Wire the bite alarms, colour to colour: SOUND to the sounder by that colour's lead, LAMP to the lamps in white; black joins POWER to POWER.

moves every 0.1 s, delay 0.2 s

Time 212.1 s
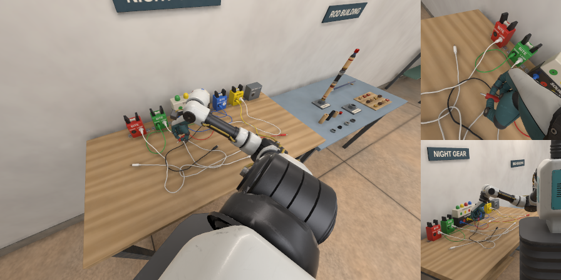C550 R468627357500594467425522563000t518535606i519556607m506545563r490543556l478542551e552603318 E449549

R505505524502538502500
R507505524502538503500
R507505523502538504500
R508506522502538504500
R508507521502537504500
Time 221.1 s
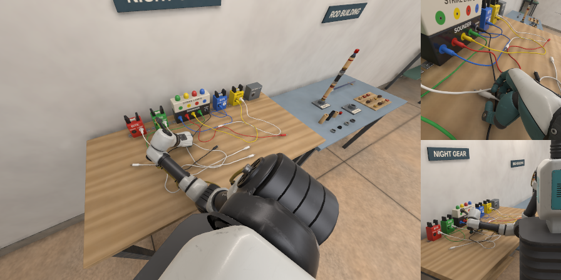C550 R465652374480592533585500552011t517528607i517566608m506543574r490540566l479539560e504625285 E449549

R499500505
R499500507
R498501507
R498501506
hold
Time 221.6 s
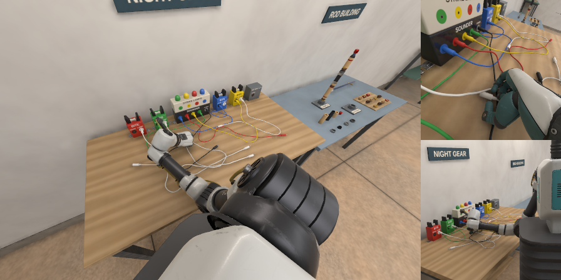C550 R465653377480592534585499552011t517528607i518565607m506543574r490540566l479539560e504625287 E449549

hold
Ri500501501
Rt500505500i500496501
hold
Ri500495500
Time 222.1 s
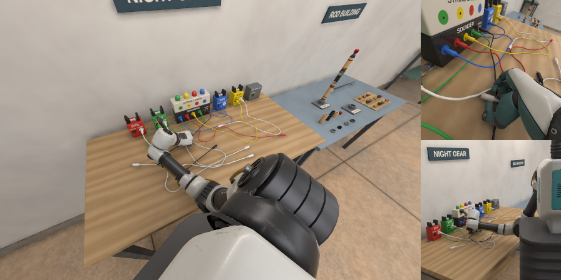C550 R464653378480592534585499552011t517529607i518565607m506543574r490540566l479539560e503624288 E449549

Rt500497500i501494500
Ri500497500
Rt501501498i501497498l500500499
Rt501508497i501493496m500500498r500500497l501500498
Rt500504500i500499500m500500501r499500500l501500500
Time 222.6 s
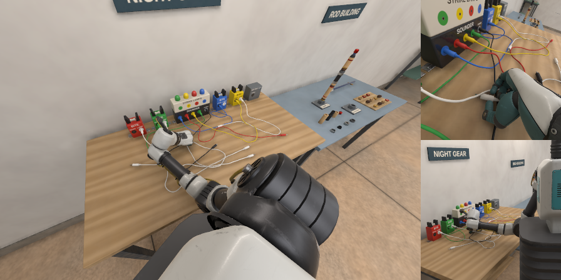C550 R465653378480592534585499552008t517530607i518561608m506543574r490540566l479539560e503624288 E449549

Ri500501501l500500501
Rt500502499i500497499m500501500r500500501l500500501
Rt500507497i501492497m500500497r500500497l500500498
Rt501510495i502489495
Ri502489495m500500497r500500497l501500497
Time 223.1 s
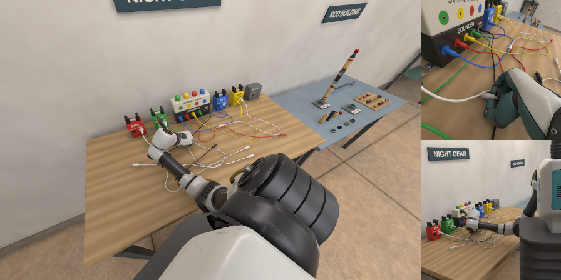C550 R465653378480592534585499552002t518535605i518560607m506543573r490540566l479539559e503624288 E449549

Rt501509495m500500497r500500497l501501497
Rm500500497
Rm500500497r500500497l500500498
Rt501509495i502489495m500500497r500501497l500500498
R499500497
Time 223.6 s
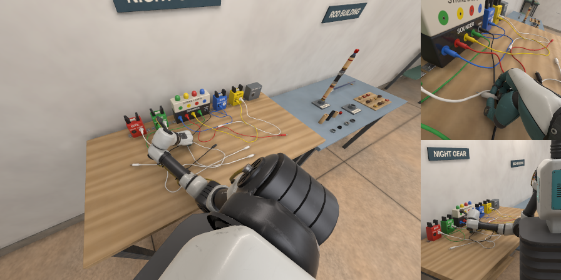C550 R465653378480592534585499552000t518536605i518558607m506543568r490540561l479540555e503624288 E449549

R501496488t501510495m500500497r500501498l500501498
R503489479
R507469484499501501500
R508449500499502503500m500501499r500501499l500501499
R509441526498503505500
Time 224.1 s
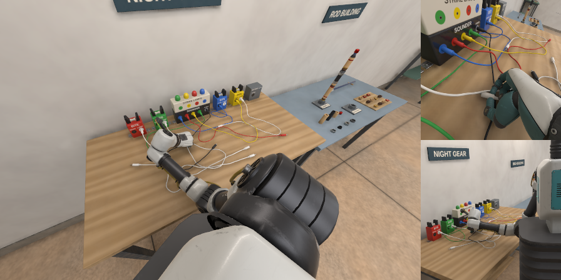C550 R465651373480592533585500552000t518536606i518558607m506543564r490541557l478541552e504625285 E449549

R508447545497504506500
R504461556496504506500i502489494m500501499r499501499
R500473556497504505500
R497486545498503504500
R496495530
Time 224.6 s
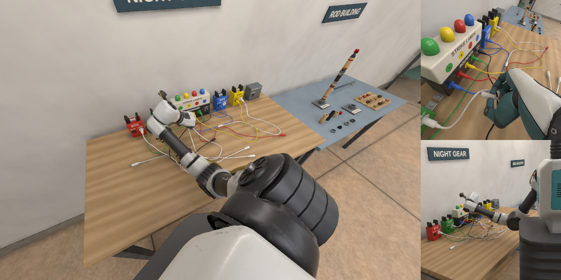C550 R468630390474592530588509547000t518536606i518558607m506545563r490542556l478542551e504618302 E449549

R497499514
R499498505
hold
hold
hold
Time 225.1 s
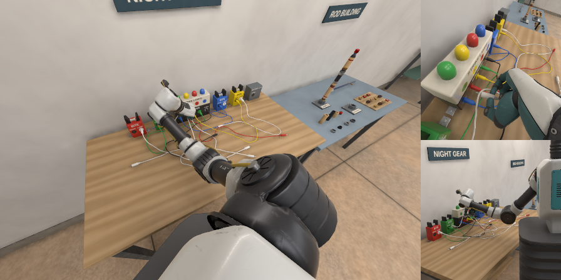C550 R467628401472591530588512546000t518536606i518557607m506545562r490543556l478542551e501610312 E449549

R502496491499497499500
R505493483497492497500
R505490479495483494500
R504488480493476491500
R501487482493471488500
R499487484494469487500
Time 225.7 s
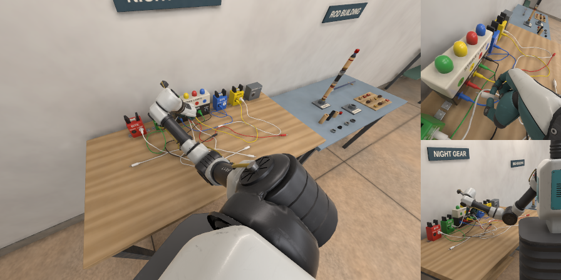C550 R468626396473593524584510554000t518536606i518558607m506545562r490543556l478542551e504612311 E449549

R498488485495468486500
R497487486495469486500
R497488487497471487500
R497488488498474489500
R498490489499481491500
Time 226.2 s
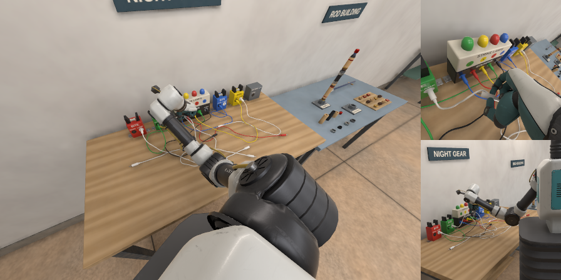C550 R469621388487599504549503587000t518536606i518558607m506545562r490543556l478542551e506613310 E449549

R499491491500487494500
R499494494500494497500
hold
hold
R500499499500500500500
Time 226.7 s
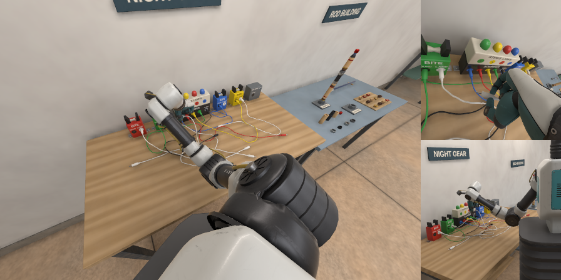C550 R468618384500600500522500598000t518536606i518557607m506545562r490543556l478542551e506614309 E449549

hold
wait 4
R501499501500504502500
R502501504500510505500
R502504508501519509500
R502505510502525511500
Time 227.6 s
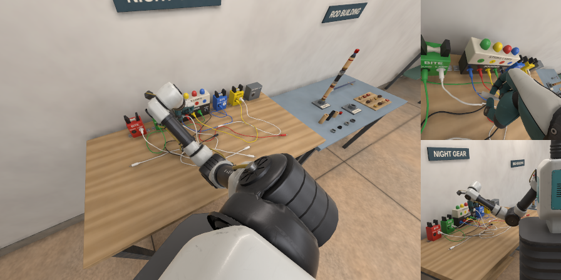C550 R468618385498600500525501597000t518536606i518557607m506545562r490543556l478542551e506614310 E449549

R502506511503530513500
R502506512504531514500
R502507512506532514500
R501508513507531513500
R500509514507529511500
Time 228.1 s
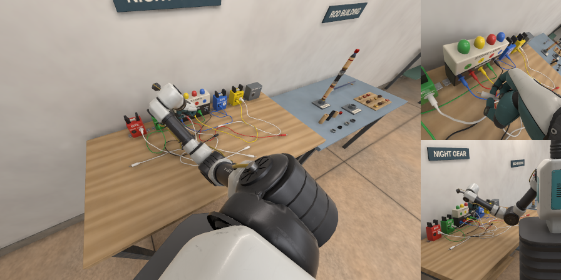C550 R468622391480598509563506577000t518536606i518557607m506545562r490543556l478542551e506612311 E449549

R498510515507525510500
R497510516506518507500
R496509514504510504500
R497504509
hold
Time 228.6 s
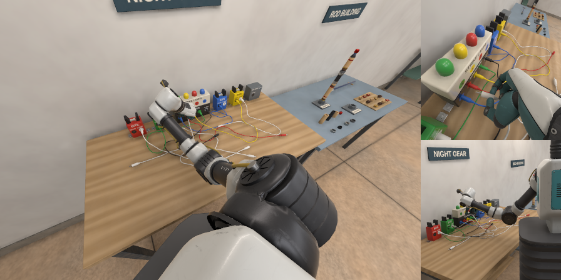C550 R468627399472592528587512547000t518536606i518557607m506545562r490543556l478542551e502611312 E449549

R500498499500500500500
hold
hold
hold
hold
hold
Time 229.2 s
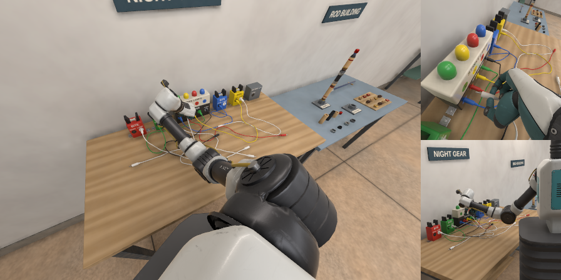C550 R467628401472591529588512546000t518536606i519557607m506545562r490543556l478542551e500610312 E449549

R498498502501503501500
R495498505502505501500
R493497509502506501500
R493497511
R494497510
R496498507
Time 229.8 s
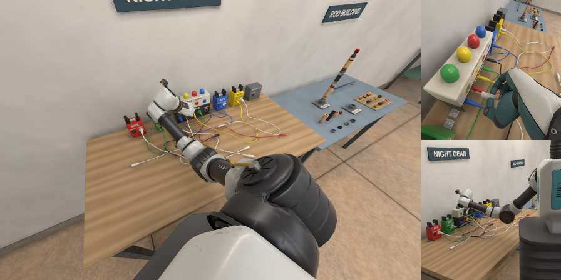C550 R465628403473591532590512542000t518536606i519557607m506545562r490543556l478542551e498608313 E449549

R497498505
R498498504500501500500
R498498502
hold
hold
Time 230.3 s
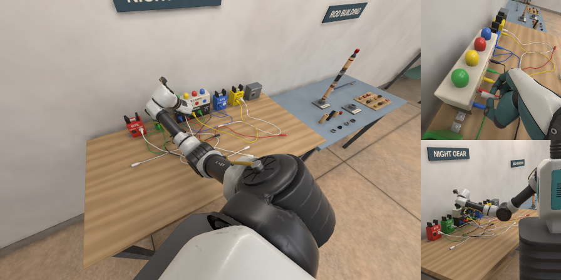C550 R463628407473591533591512540000t518536606i519557607m506545562r490543556l478542551e495604315 E449549

hold
R499498500t503517490i504484491m500500501
R498498501500501500500t504522485i505480486
R497498503499503499500i505479485
R495497504499504499500t504523484
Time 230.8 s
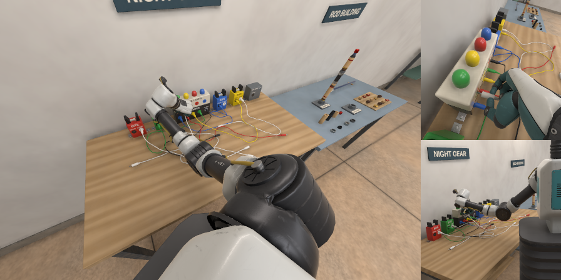C550 R463628408474591533591512540000t517536606i518557607m506545562r490543556l478542551e494604316 E449549

R495497506499505499500
R495497506499505500500
R495497507499504500500
R494497508
R495498508
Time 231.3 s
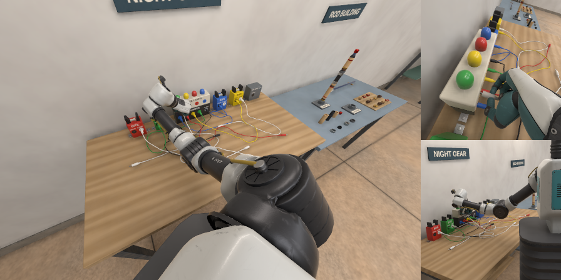C550 R462628409477592533593512534000t517537605i518558608m506545563r490543556l478542551e490599318 E449549

hold
hold
hold
hold
R498498501t503512493i503488493
R500498499t500499500i500499500
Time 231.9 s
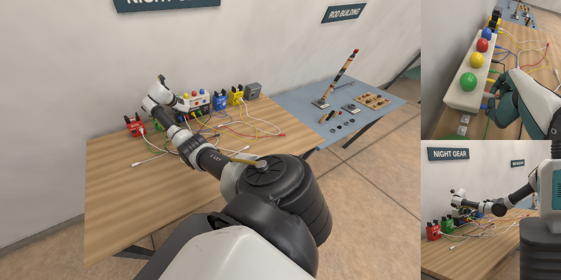C550 R461628411477592533594512532000t515537605i518558608m506545563r490543556l478542551e488597319 E449549

Rt499498500i497502500
R500497497t500496500i494504499
R504490492t501492502i498507499m500499503r500499502l500500501
R510481486501498500500i498506499m500499506r501497503l500499504
R520472481501492500500t502496501i499504500m500500506r500498506l500499503
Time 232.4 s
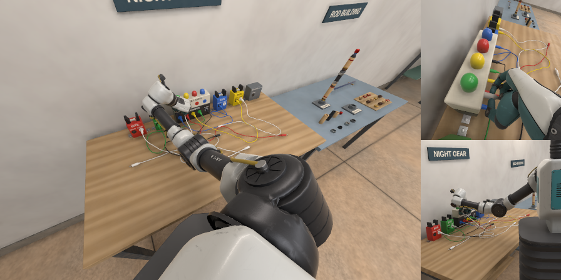C550 R461628410477592533594512532003t515535605i518561608m506545563r490543556l478542551e489598318 E449549

R528469478501485499500i500501500m500500506r500499504l501498505
R529474486501477498500i500499500m500500505l501500503
R526481497501472498500r500500502l500500502
R521489502501475498500m500500502r500500502l500500502
R517493500500482499500r500500502
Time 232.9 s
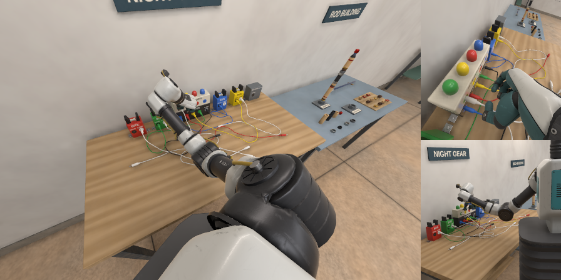C550 R470617403473591530587511548012t517529607i517566607m506544572r490540562l478540557e502606317 E449549

R510496497500490499500r500500502
R504497497r500500502
Rl501499501
hold
hold
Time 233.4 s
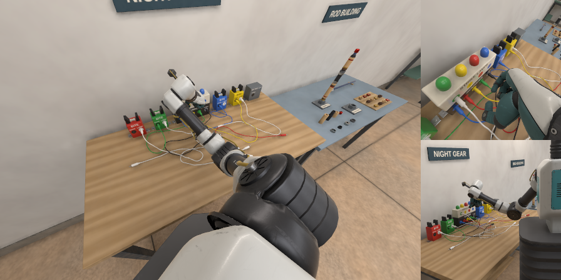C550 R477615403468592522571509570011t517529607i517566607m506544574r490540565l478540559e517608319 E449549

B498499496
B492495483
B485491468
B482490460
B484492466
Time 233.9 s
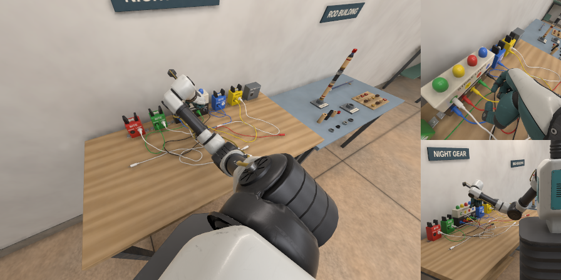C550 R477615403468592522571508569011t517529607i517566607m506544574r490540566l479539560e519608319 E449549

B491495482
hold
hold
hold
hold
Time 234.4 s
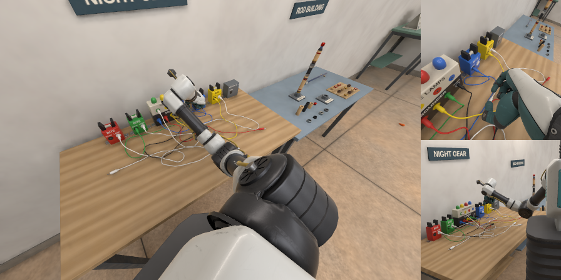C550 R476614403467592522571509570011t517529607i517566607m506544574r490540566l479539560e515608319 E449549

hold
hold
hold
hold
hold
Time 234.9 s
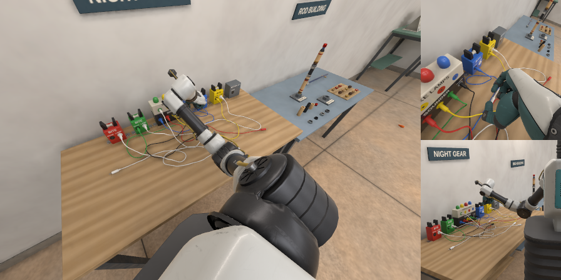C550 R477615403468592522571509569011t517529607i517566607m506544574r490540566l479539560e517608319 E449549

R504503501500495501500
R510507504501489501500
R515512507501478500500
R515515510500470498500
R513517511499464497500
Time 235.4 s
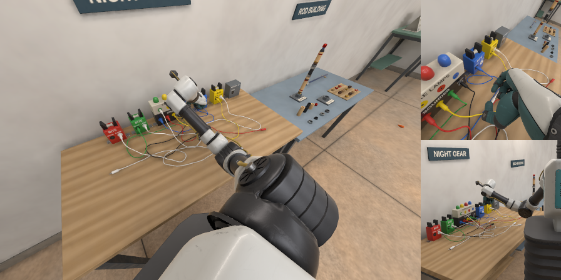C550 R479616404466592520567509574011t517529607i517566607m506544574r490540566l479539560e523608319 E449549

R511517510499462496500
R511516508500462497500
R512517507501462498500
R514518506501464499500
R515519505502465501500
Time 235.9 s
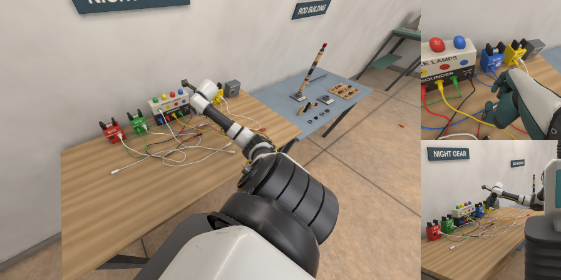C550 R484625408465594499518508598011t517529607i517566607m506544574r490540566l479539560e546600323 E449549

R516519504503469502500
R516520504504473503500
R515521504504478504500
R513520503503483505500
R510517502501489504500
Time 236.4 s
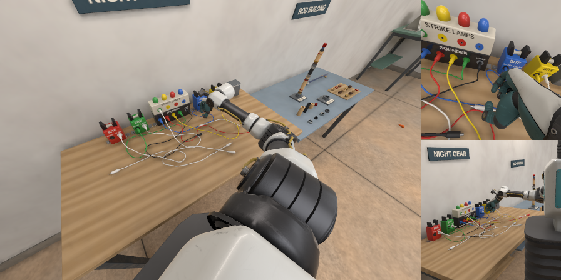C550 R491635410469594484464504593011t517529607i517566607m506544574r490540566l479539560e557590325 E449549

R506512501500493503500
R502506500
R500502499
hold
hold
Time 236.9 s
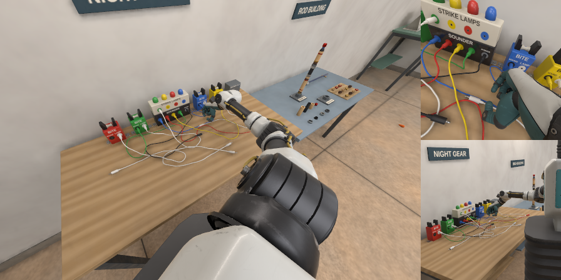C550 R495643412467592480448500585011t517529607i517566607m506544574r490540566l479539560e555590326 E449549

hold
hold
hold
R499498498
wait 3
R505503503501501501500
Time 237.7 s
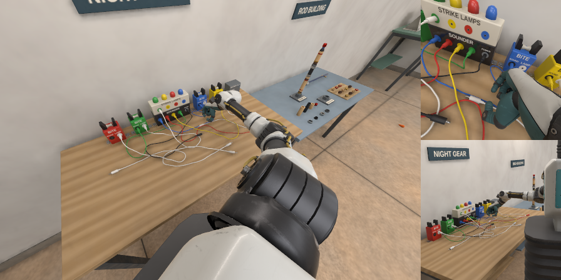C550 R495643412467592480448500585011t517529607i517566607m506544574r490540566l479539560e555590326 E449549

R509509507502501501500
R510515507503501502500
R507518504504500502500
R503516500504500502500
R499513497503500502500
R494506493
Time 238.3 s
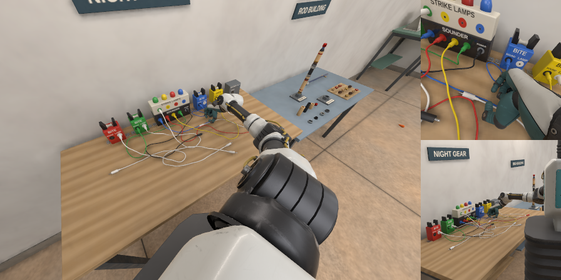C550 R498649414465592483449496586011t517529607i517566607m506544574r490540566l479539560e553592326 E449549

R490502490
R486499486
R485498484
R485498483
R487497484
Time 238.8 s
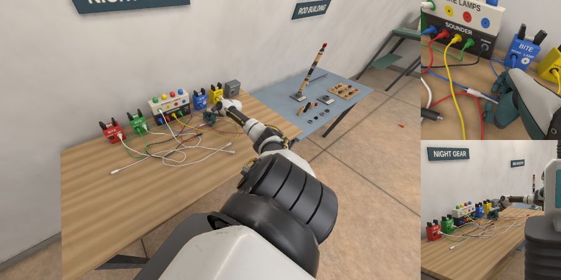C550 R495653412463592485449493586011t517529607i517566607m506544574r490540566l479539560e553595324 E449549

R491498486
R496498487
R500498489500500499500
R501499491498500499500
R501500493497500498500
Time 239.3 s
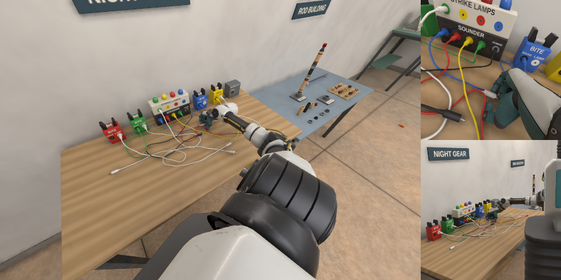C550 R490653405463592485449493586011t517529607i517566607m506544574r490540566l479539560e557596321 E449549

R501501495496500498500
R500501498497500498500
R499500499497500498500
R499499500
hold
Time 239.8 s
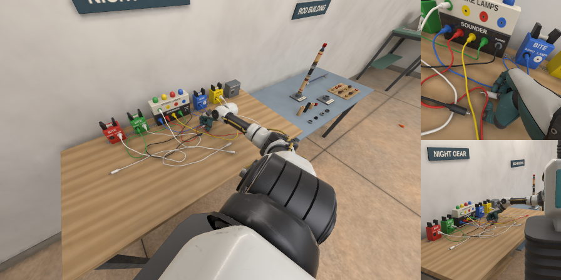C550 R491653403465592481449498586011t517529607i517566607m506544574r490540566l479539560e558596321 E449549

Ri500500501
Rt500505500i500496501
hold
Ri501495500
Ri501494500
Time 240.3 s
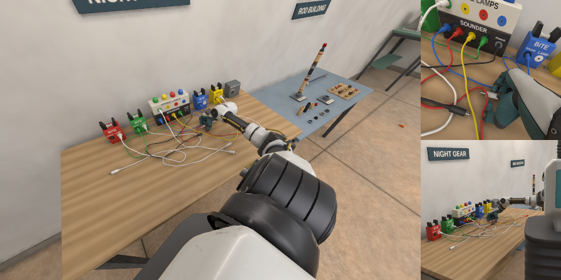C550 R491654403466592480449500586010t517530607i517565608m506544574r490540566l479539560e557596321 E449549

Rt500501500i501494500
Rt500502500i500494500
Rt500499499i500499499
Rt501504497i501494497m500500499r500500499l500500499
Rt501509495i502490494m500500497r500500497l500500497
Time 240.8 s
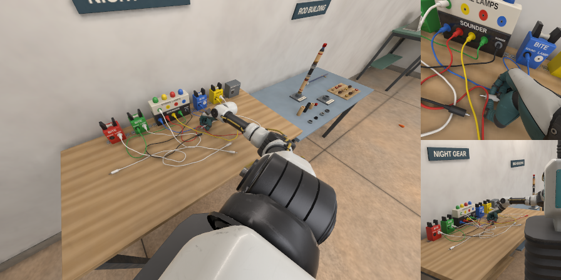C550 R491653403466592480449500586002t517534607i518558609m506544574r490540566l479539560e557596321 E449549

Rt501512494i502488493l501500497
Rm500500497r500500497
Ri502489494m500500497r500500497l501501497
Rt501511494m500500497
Rm500500497r500500497l500500498
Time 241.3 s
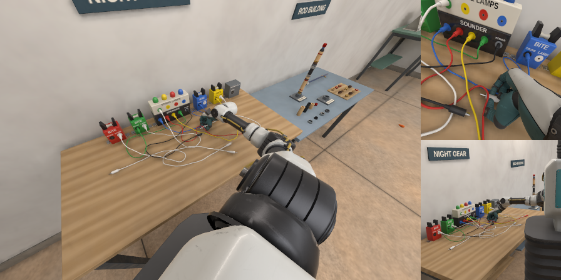C550 R491654403467592480449500586000t518535606i519556607m506544571r490540563l479539557e557596321 E449549

Rt501512494m500500497r500501497l500500498
Rt501508496i499492496m500500497l500500498
Rt501505497i498495498m500500497r500501498l500501498
Rr500501498
R499499499t501506497m500501498l500501499
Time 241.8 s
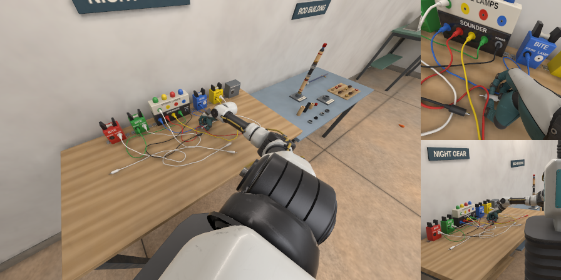C550 R491654403467592480449500586000t517534606i521555607m506544566r490540558l479540553e557596321 E449549

Ri501494497r500501499l500501499
hold
Rt501508497i502493497r499502499
Rt501509496i502492496
Rt501510495i501491495
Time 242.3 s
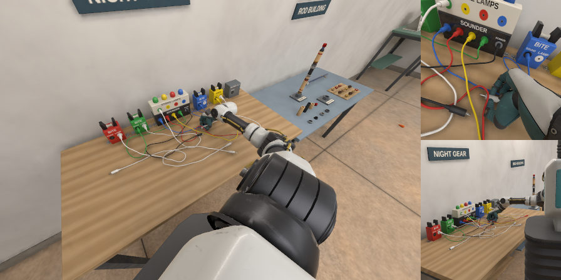C550 R491654403467592480448500586001t518534606i519556608m506545563r490542556l478541551e557596321 E449549

Rt501511494i501490494
R502499500t501513494i502489494
R507498503
R514497507t501513493
R519496511i502488493
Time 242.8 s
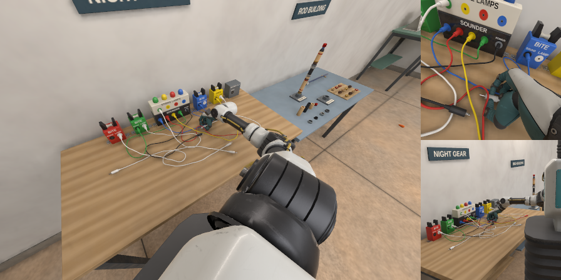C550 R491654403466592480449500586001t518534607i520555608m506545563r490543556l478541551e557596321 E449549

R521495514
R521493514
R517491511
R512489507
R507490504
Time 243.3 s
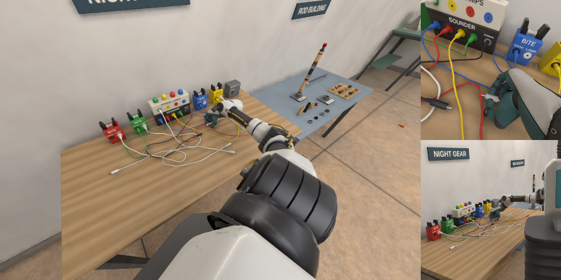C550 R499653409467592480448500586001t517535607i520556608m506545563r490543556l478541551e557592324 E449549

hold
hold
hold
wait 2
R497491498500501499500
R493483497500503497500
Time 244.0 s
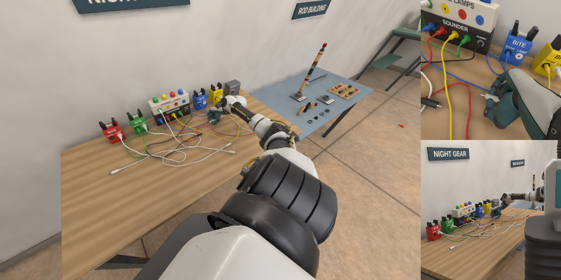C550 R503650411467592480449500586001t517535607i520556608m506545563r490543556l478541551e558590325 E449549

R486473495499506495500
R480470493497510495500
R474470492496515495500
R472474491496519496500
R469478490496524498500
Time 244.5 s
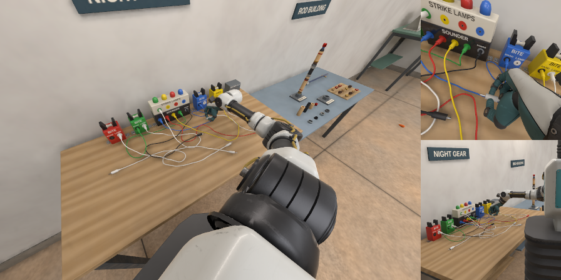C550 R497641410470593481457505590001t517535607i520556608m506545563r490543556l478541551e560588325 E449549

R469481489496529499500
R468483489496533501500
R470486490497535502500
R471488490497535504500
R471490489497536505500
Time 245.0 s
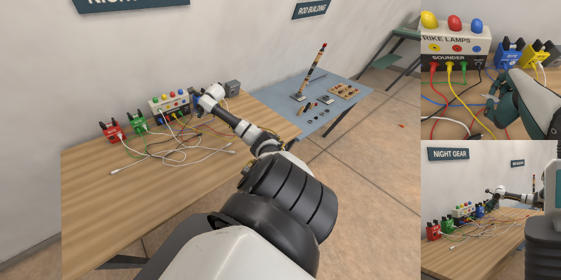C550 R483632406465593489500512599001t517535607i520556608m506545563r490543556l478541551e551597323 E449549

R471491488497535505500
R470493488497535505500
R466494489496535504500
R462495490496535503500
R458496495497531502500
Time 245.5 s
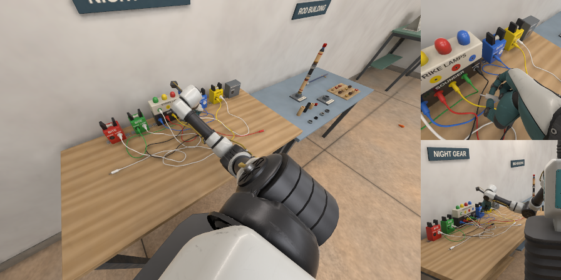C550 R469628402456590508553519582001t517535607i520556608m506545563r490543556l478541551e525610317 E449549

R458498501498524500500
R467500506499514499500
R479500507
R492500504500502499500
hold
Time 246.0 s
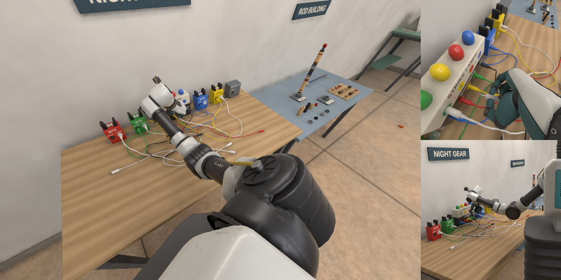C550 R452627403460589521581523554001t517535607i520556608m506545563r490543556l478541551e494605314 E449549

R500498499
hold
hold
R497499505499503499500
R494499512497505498500
R491498517497505498500
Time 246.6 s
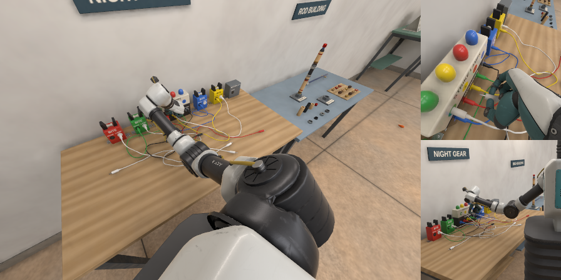C550 R450628404461590521581523554001t517535607i520556608m506545563r490543556l478541551e490603315 E449549

R490497516498503498500
R492497511
R494497507
R497498503
R498498502
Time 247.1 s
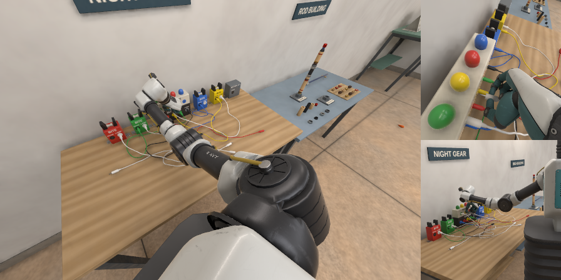C550 R447628411465592520585522548001t517535607i520556608m506545563r490543556l478541551e483591319 E449549

R499498500
R499497500
R498497499
R498497500
hold
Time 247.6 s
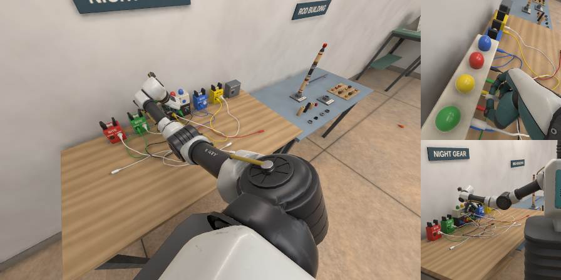C550 R446628412465592520585522548001t517535607i520556608m506545563r490543556l478541551e481588320 E449549

hold
hold
R502497494
R504497490
R505498490
